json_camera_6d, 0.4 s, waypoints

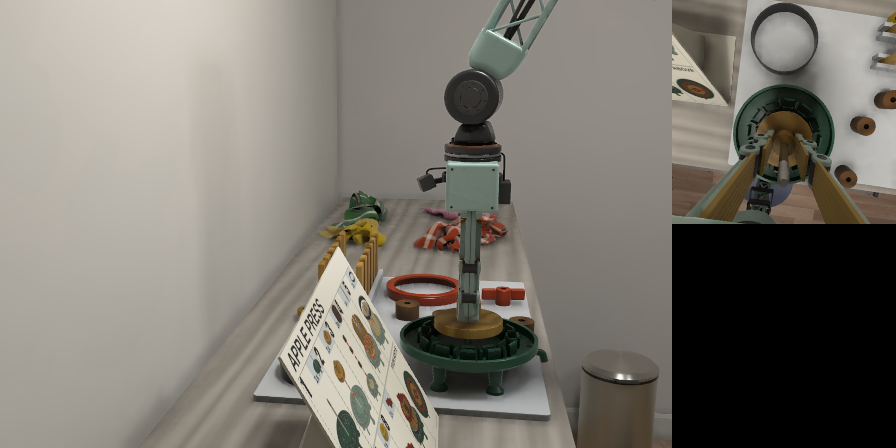R 219 130 1327, 1 98 22, 15 -22 96, 39. Base. Camera 558, -1 -97 -22
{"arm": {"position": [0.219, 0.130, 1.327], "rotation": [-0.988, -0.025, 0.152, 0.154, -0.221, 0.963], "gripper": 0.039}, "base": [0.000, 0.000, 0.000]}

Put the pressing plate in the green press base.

{"arm": {"position": [0.219, 0.157, 1.334], "rotation": [-0.988, -0.029, 0.154, 0.156, -0.222, 0.962], "gripper": 0.030}, "base": [0.000, 0.000, 0.000]}
